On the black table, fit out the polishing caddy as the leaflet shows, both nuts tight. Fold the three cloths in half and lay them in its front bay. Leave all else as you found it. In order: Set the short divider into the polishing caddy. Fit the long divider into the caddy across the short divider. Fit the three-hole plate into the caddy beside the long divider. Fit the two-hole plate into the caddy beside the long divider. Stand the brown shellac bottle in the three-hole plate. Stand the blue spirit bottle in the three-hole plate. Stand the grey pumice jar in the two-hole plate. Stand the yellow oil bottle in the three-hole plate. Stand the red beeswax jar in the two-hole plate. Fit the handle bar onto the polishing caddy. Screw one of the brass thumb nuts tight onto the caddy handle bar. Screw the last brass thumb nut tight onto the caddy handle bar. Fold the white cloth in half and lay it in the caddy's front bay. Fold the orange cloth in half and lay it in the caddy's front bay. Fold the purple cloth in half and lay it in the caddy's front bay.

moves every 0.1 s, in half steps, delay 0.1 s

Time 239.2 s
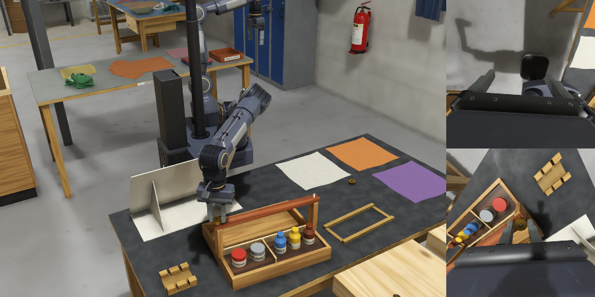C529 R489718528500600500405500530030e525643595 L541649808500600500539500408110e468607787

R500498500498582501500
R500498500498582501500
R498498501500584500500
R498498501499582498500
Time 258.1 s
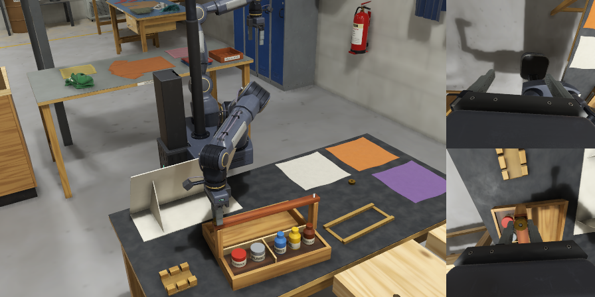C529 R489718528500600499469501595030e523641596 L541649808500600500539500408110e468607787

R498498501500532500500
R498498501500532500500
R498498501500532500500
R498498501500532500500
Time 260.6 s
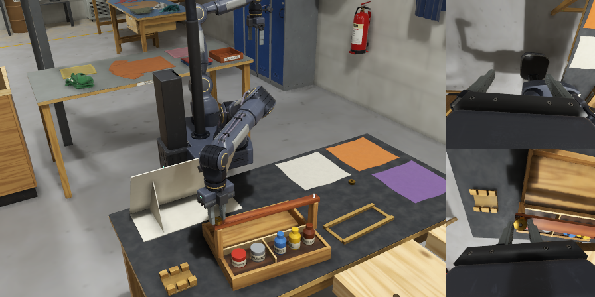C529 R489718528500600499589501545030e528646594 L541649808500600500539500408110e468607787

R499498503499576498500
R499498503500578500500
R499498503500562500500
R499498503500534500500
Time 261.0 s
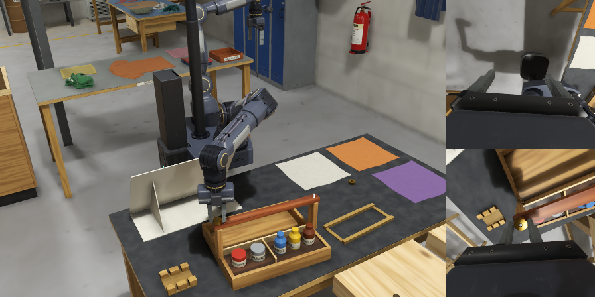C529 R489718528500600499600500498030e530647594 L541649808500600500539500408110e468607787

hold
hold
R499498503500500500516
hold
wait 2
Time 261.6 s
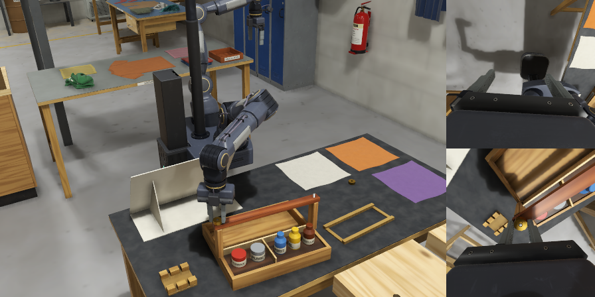C529 R489718528499600499598500482030e530647594 L541649808500600500539500408110e468607787

hold
R498498501
hold
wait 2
R498498501500478500500
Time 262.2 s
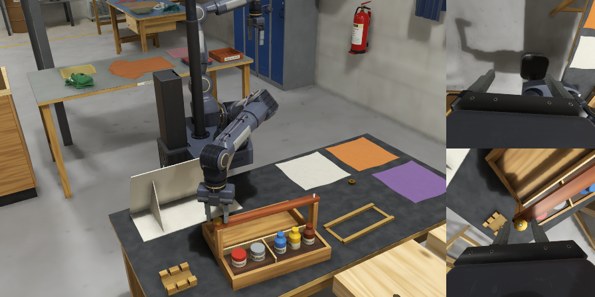C529 R489718528499600499598500483046e530647594 L541649808500600500539500408110e468607787

R498498501500430500500
R499498503500392500500
R499498503500378500500
R498498501500374500500
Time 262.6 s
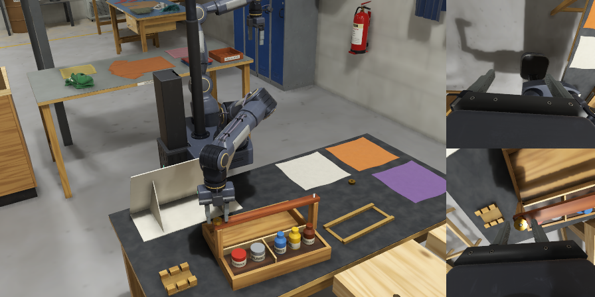C529 R489719528500600499593500535046e528645595 L541649808500600500539500408110e468607787

R498498501499374503500
R498498501499376503500
R499498503500376500500
R498498501500374500500
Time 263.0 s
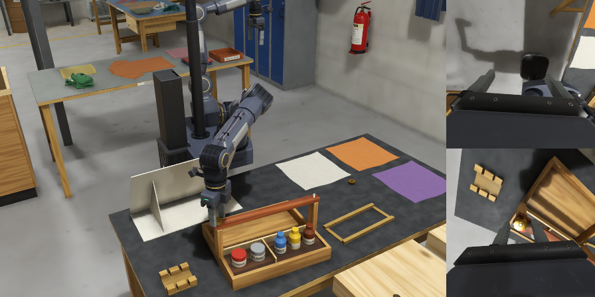C529 R489718528499600499541501591046e525642596 L541649808500600500539500408110e468607787

R498498501501376502500
R499498503501376502500
R499498503501378502500
R501498502500376500500
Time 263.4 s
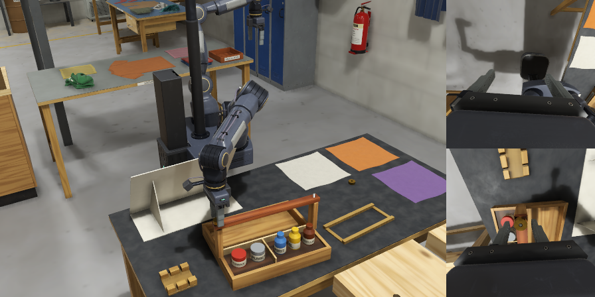C529 R489718528500600499444501583046e521639597 L541649808500600500539500408110e468607787

R498498501500376500500
R498498501500400500500
R498498501501444502500
hold
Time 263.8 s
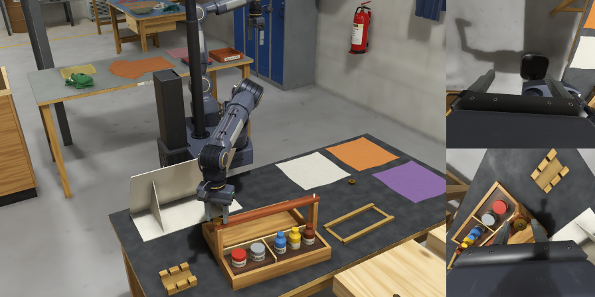C529 R489718528500600499403500525046e518638597 L541649808500600500539500408110e468607787

hold
hold
hold
R499498503499500498497
hold
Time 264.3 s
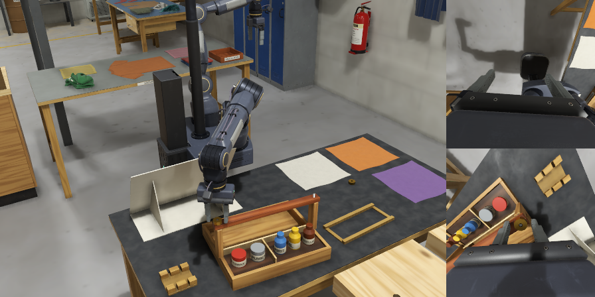C529 R489718528500600500402500517046e518637597 L541649808500600500539500408110e468607787

hold
R498500501500500500497
hold
R499498503500500500497
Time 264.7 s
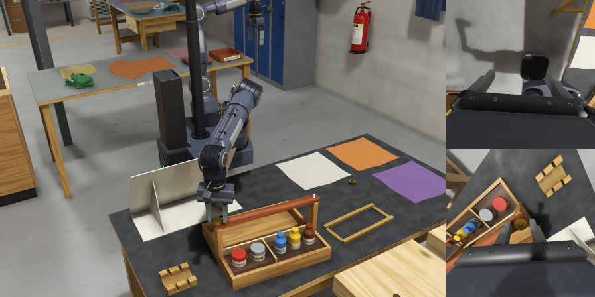C529 R489718528500600499401500517039e518637597 L541649808500600500539500408110e468607787

hold
R499498503500500500497
hold
R498500501500500500497
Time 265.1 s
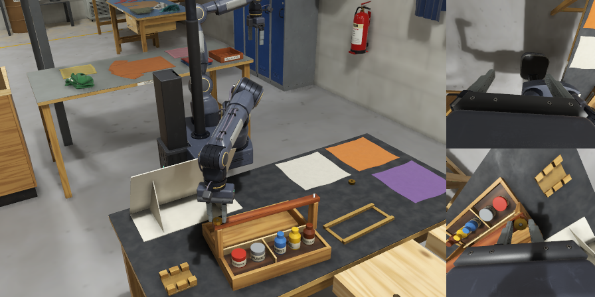C529 R489718528500600499401500517033e518637597 L541649808500600500539500408110e468607787

hold
R498498501500500500497
hold
R498498501500500500497
R498498501500500500497
R498498501500500500497
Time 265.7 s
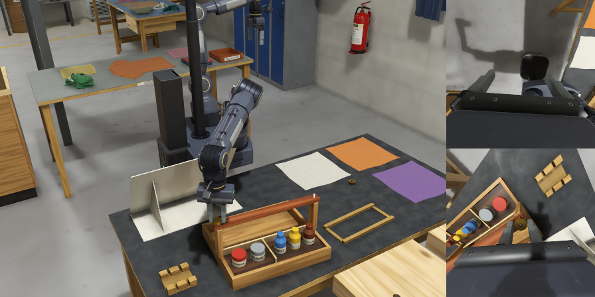C529 R489719528500600500401500517030e518637597 L541649808500600500539500408110e468607787

hold
R498498501500500500497
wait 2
R498498501498516501500
R500498500498548501500
R500498500500572500500
R500498500499580498500
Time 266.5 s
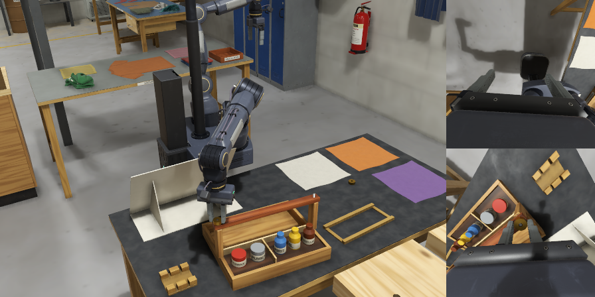C529 R489719528500600499408500538030e519638597 L541649808500600500539500408110e468607787

R499498503499582498500
R499498503499584498500
R499498503500582500500
R499498503500582500500
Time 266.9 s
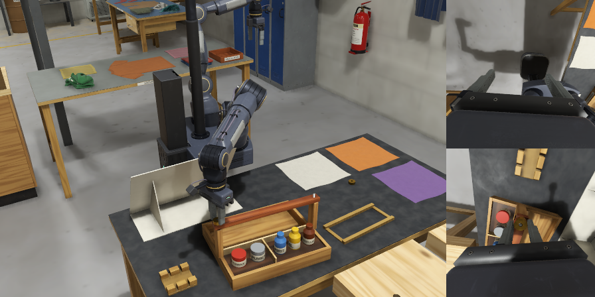C529 R489719528500600499445501584030e522639596 L541649808500600500539500408110e468607787

R499498503499582498500
R499498503499582498500
R499498503499582498500
R498498501499584498500
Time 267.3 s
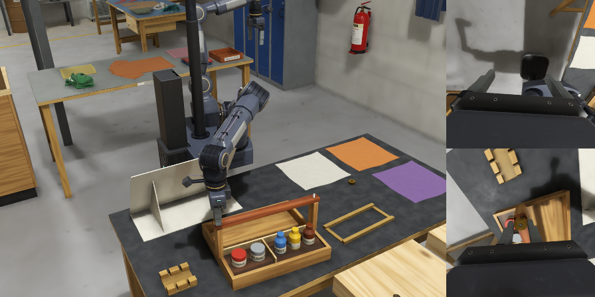C529 R489719528500600499494501600030e523641596 L541649808500600500539500408110e468607787

R498498501500582500500
R498498501500582500500
R499498503499584498500
R499498503499582498500
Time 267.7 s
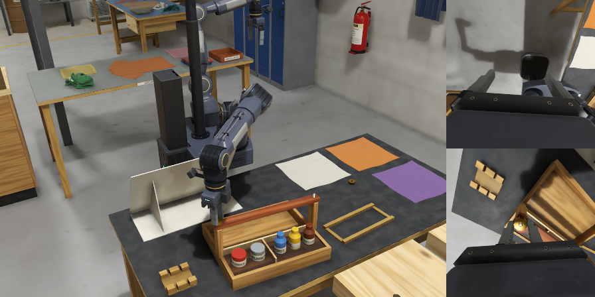C529 R489719528500600499558501581030e526643595 L541649808500600500539500408110e468607787

R499498503500580500500
R499498503500582500500
R499498503499582498500
R498498501499582498500
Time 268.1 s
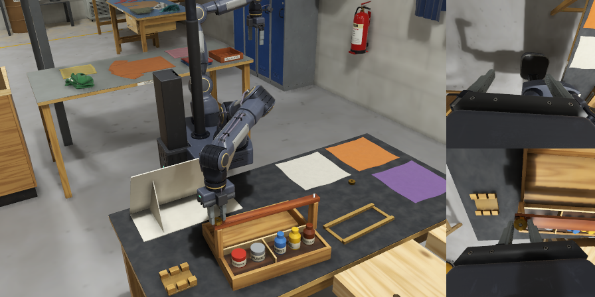C529 R489719528500600499594501535030e528645595 L541649808500600500539500408110e468607787

R498498501500582500500
R498498501500568500500
R499498503500536500500
hold
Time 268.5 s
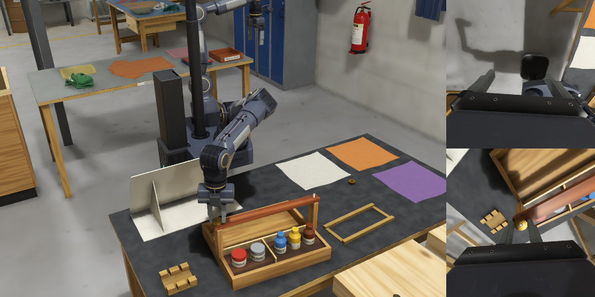C529 R489719528499600499599501487030e529646594 L541649808500600500539500408110e468607787

hold
R499498503500500500516
hold
hold
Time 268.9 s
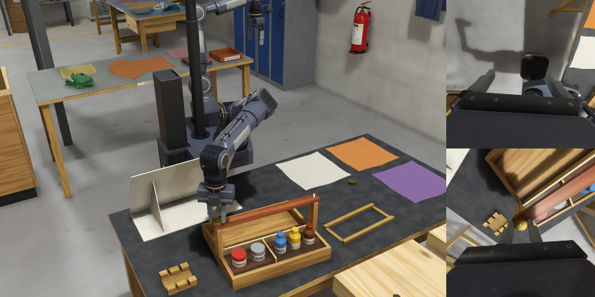C529 R489719528499600499598501482031e529646594 L541649808500600500539500408110e468607787

hold
hold
hold
R498498501500478500500
R498498501500430500500
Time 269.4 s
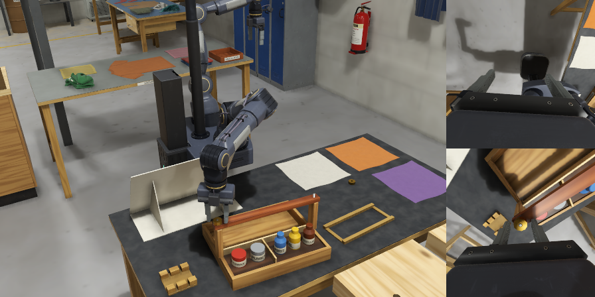C529 R489719528499600499598501482046e529646594 L541649808500600500539500408110e468607787

R498498501500392500500
R498498501500378500500
R498498501500378500500
R498498501499378503500
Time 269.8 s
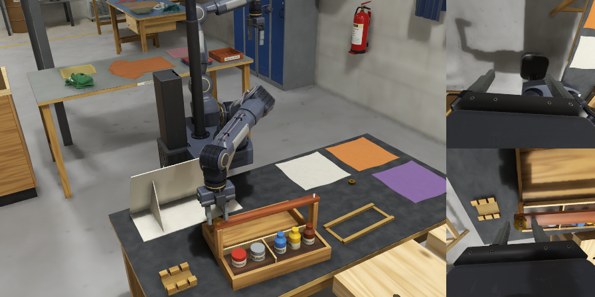C529 R489719528500600499583501555046e526643595 L541649808500600500539500408110e468607787

R499498503499374503500
R499498503500378500500
R498498501500378500500
R498498501501374502500
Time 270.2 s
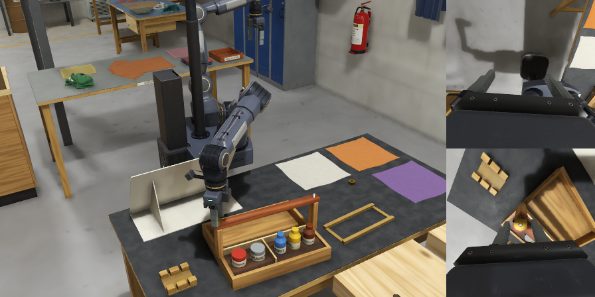C529 R489719528500600499508501600046e523640596 L541649808500600500539500408110e468607787

R499498503501378502500
R499498503501374502500
R498498501500376500500
R498498501500378500500
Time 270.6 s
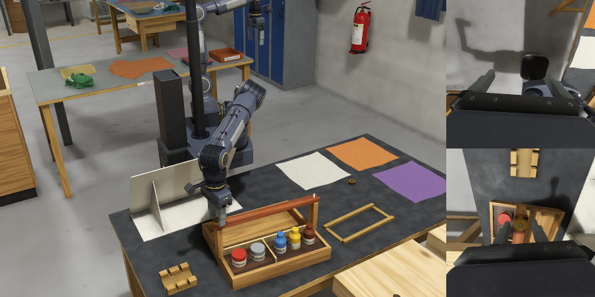C529 R489719528500600499435501576046e520638597 L541649808500600500539500408110e468607787

R499498503501398502500
R499498503501446502500
R501500502500484500500
hold
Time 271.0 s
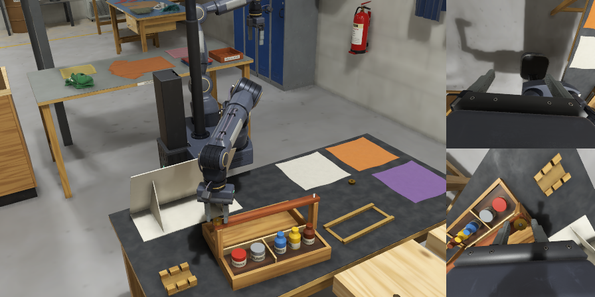C529 R489718528500600500402500519046e517637597 L541649808500600500539500408110e468607787

hold
hold
R498498501500500500497
hold
hold
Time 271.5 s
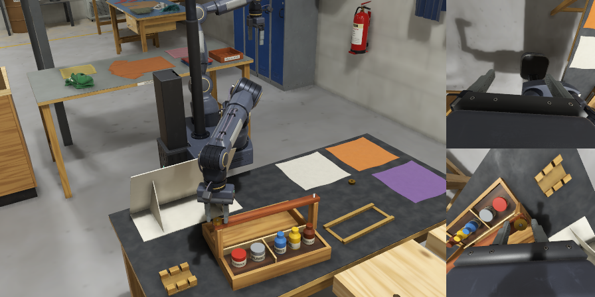C529 R489719528500600500402500518046e517637597 L541649808500600500539500408110e468607787

R499498503500500500497
hold
R499498503500500500497
hold
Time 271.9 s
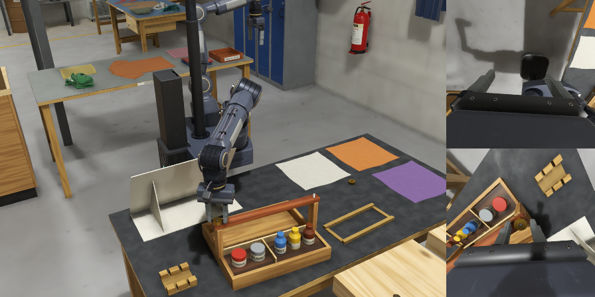C529 R489719528500600500402500518037e517637597 L541649808500600500539500408110e468607787

R498498501500500500497
hold
R498498501500500500497
hold
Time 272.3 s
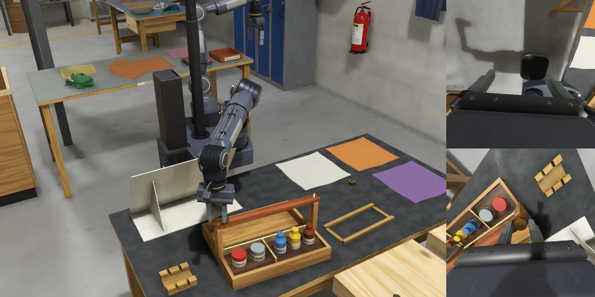C529 R489718528500600500402500518031e517637597 L541649808500600500539500408110e468607787

R499498503500500500497
hold
R499500503500500500497
hold
R499500503500500500497
R499500503500500500497
hold
R498498501500500500497
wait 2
R498498501500516500500
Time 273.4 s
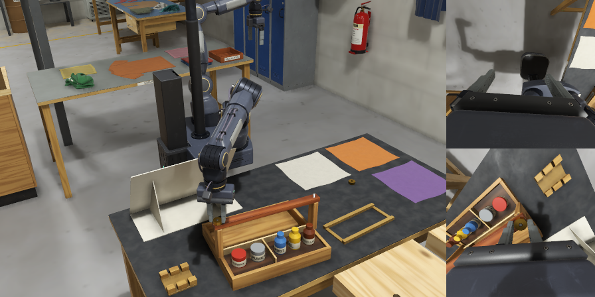C529 R489718528500600500402500518030e517637597 L541649808500600500539500408110e468607787

R498498501499546498500
R498498501499570498500
R498500501500580500500
R498500501500582500500
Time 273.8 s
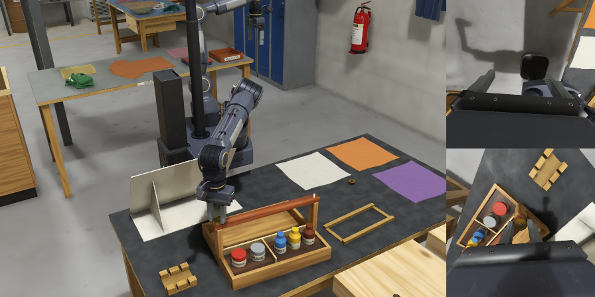C529 R489718528500600499414501551030e519638597 L541649808500600500539500408110e468607787

R499500503500584500500
R499498503499582498500
R499498503499580498500
R499498503500582500500
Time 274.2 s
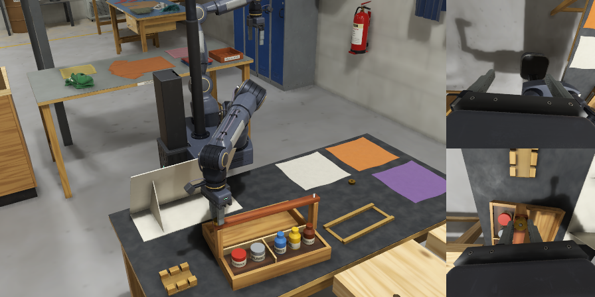C529 R489718528500600499452501588030e521639597 L541649808500600500539500408110e468607787

R498498501500584500500
R498498501499582498500
R498498501499580498500
R499498503500582500500
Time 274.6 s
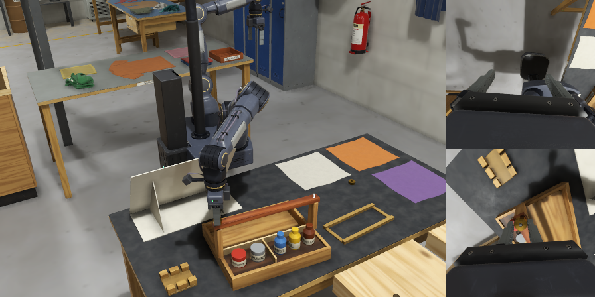C529 R489718528500600499517501599030e523641596 L541649808500600500539500408110e468607787

R499498503500584500500
R499498503500582500500
R499498503499582498500
R499498503499580498500
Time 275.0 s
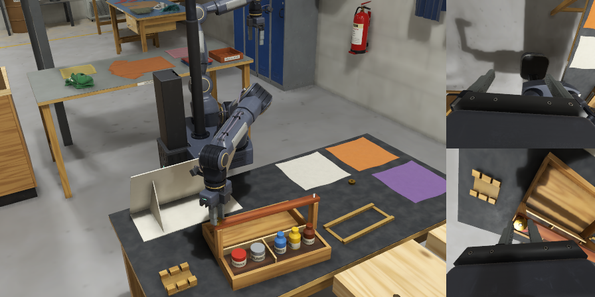C529 R489719528500600499565501576030e525642595 L541649808500600500539500408110e468607787

R499498503500580500500
R499498503500582500500
R499498503500584500500
R498500501500584500500
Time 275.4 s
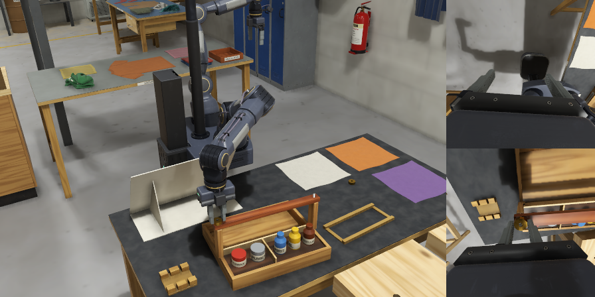C529 R489719528499600499596501528030e527644595 L541649808500600500539500408110e468607787

R498498501500566500500
R498498501500534500500
hold
hold
